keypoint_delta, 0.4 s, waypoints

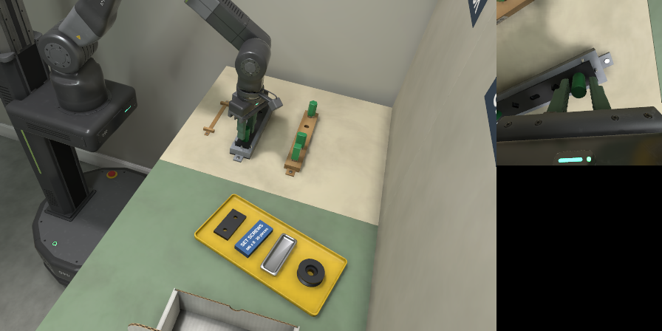R 50 714 826, 0 100 0, -63 0 -78, 30. Base. Camera 773, 6 72 70, 100 -8 0

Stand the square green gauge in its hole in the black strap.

R513456495501499504498499495 B500500500
